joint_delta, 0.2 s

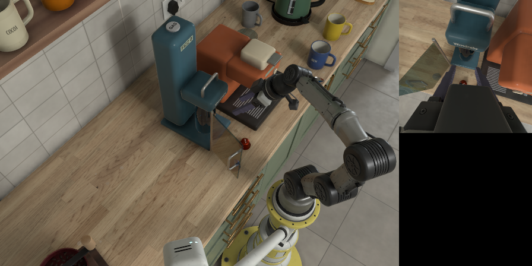R joints 32 -31 14 123 33 52 -61, 278 -51 213, 58 15 -80, 24 -97 0, 48. Camera -77 564 1109, 36 -42 -83, -78 -63 -1

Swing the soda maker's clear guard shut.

R534525526508482526397500
